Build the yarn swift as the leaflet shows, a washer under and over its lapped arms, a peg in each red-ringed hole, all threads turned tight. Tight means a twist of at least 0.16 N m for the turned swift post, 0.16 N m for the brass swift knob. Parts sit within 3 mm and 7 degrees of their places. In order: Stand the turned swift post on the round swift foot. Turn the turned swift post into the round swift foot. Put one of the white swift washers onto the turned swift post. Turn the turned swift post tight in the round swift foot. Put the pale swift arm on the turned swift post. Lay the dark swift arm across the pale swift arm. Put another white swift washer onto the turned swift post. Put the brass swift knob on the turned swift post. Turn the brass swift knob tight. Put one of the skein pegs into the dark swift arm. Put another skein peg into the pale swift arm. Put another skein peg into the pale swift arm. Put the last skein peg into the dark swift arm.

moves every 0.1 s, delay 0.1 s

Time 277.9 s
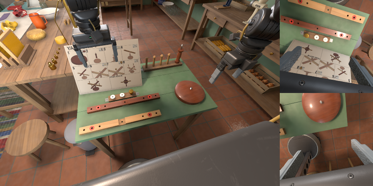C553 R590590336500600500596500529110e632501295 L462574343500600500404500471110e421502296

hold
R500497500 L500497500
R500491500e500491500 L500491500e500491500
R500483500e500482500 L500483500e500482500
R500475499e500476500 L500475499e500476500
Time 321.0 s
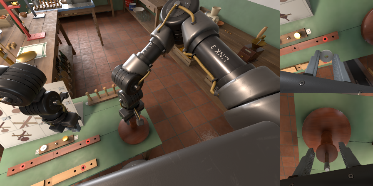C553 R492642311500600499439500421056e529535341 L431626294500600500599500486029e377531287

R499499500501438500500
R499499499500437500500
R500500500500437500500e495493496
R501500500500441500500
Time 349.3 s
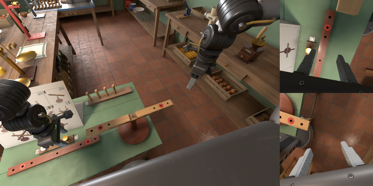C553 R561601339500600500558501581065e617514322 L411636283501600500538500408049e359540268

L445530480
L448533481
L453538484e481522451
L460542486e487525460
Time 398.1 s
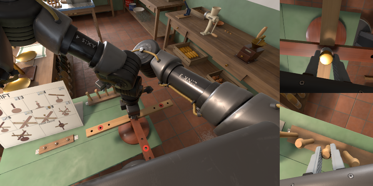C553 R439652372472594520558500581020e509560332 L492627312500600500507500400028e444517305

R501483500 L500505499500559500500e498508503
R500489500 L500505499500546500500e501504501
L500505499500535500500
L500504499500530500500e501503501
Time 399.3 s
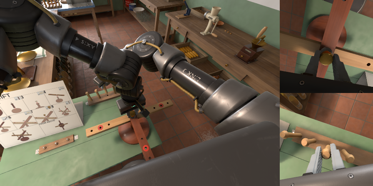C553 R440646372472594520558500581020e510556333 L492627312500600500410500456028e444518305

L500504500500502500500
hold
R500501501
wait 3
L500504500500502500516
hold
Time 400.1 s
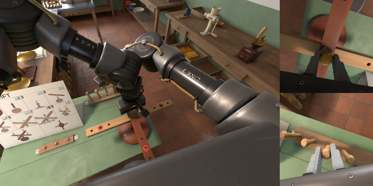C553 R440646372473594520558500581020e510556333 L492627312500600500410500456028e444518306

hold
hold
R500496499500498500500 L500496500
R501484498500493500500 L500487499
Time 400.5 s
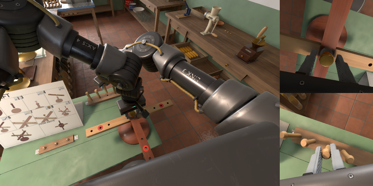C553 R440646372472594520558500581020e510556333 L492628311500600500410500457044e444519305

R502469496500485500500 L496478498500499500500
R507454492500473500500e523458513 L486473495500495500500
R514446486500463500500e531448513 L472475491501489500500
R522444479500457500500e536445511 L454480487501482501500
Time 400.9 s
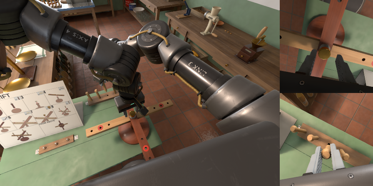C553 R441633370468594513534499594020e518541337 L488619310500600500412500453044e437511302

R528447472499453500500e537448507 L440485486501476502500
R533452465499452500500e536451503 L433490489502472502500
R538458461499452499500e533454498 L431495494502469502500
R541465457499454499500e529459495 L432500501502467502500
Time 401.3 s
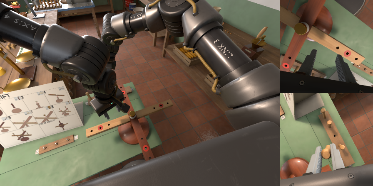C553 R453612358466594491471499596020e533521339 L465614305498600503432500426044e415506297

R544470455499455499500e527461492 L433503510501465503500
R544475452499456500500e523462489 L436506520501464504500
R544479449499457500500 L441510530501463504500
R543484447499459499500 L447513540500463505500
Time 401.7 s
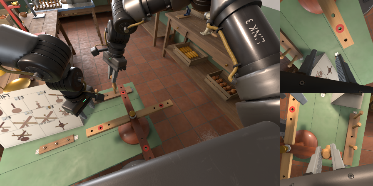C553 R470601340478594474421498561020e543505335 L438615311493600502475500403044e396509291

R542487446499461499500 L456516548500464504497e487529507
R540491445499463499500e511480489 L465518554500467504497e499533514
R538494444499464499500 L472521557500469504497
R535497442500465500500 L479524560500472504500
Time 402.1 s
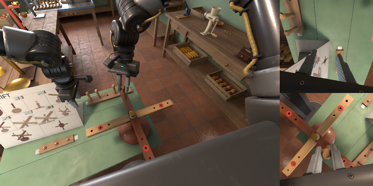C553 R487595318495594466401499512020e548496330 L421622330488599496524499403041e395521296

R533499441500467500500 L485527560500474503500e533545528
R530503443499470499500 L491532554500479502500e541551528
R526506444499471499500 L494536546500482502500e550551525
R523511443499472499500 L497536534500488502500e546548519
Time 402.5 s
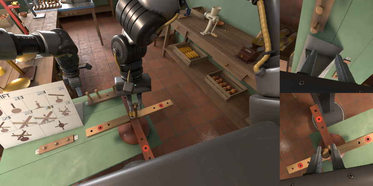C553 R500596296510594467405499468020e544490325 L414633352487599490556499417041e410540307

R521515445500474500500 L501531522501494501500e533540511
R516519455499480500500 L502520510e517524503
R510520468499486500500 Le506507501
R505514483
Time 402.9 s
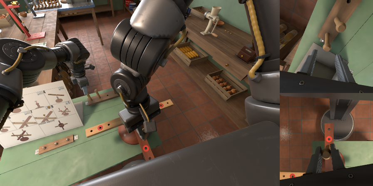C553 R507602276520594472420499439020e530492321 L413643359487598488564499423041e419550309

R502507495500498500500
R501501500
hold
hold
